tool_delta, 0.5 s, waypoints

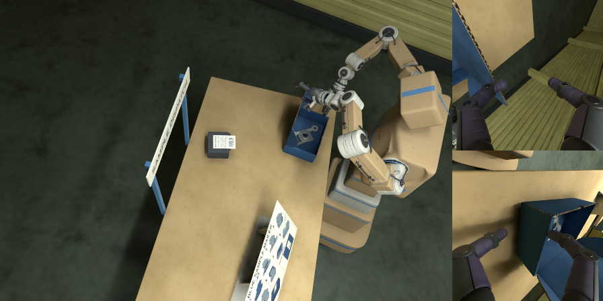R 629 1662 1080, -34 75 -56, -21 -64 -74, 64, tips 0 -40 141, 0 40 141. L 415 1374 1002, -52 60 61, -60 -76 25, 64, tips 0 40 141, 0 -40 141. Base. Camera 2525, 5 89 45, 100 -6 0

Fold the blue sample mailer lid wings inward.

R501499501500500500501t500500500i500500500 L492463481494500502501t500500500i500499500 B500500500
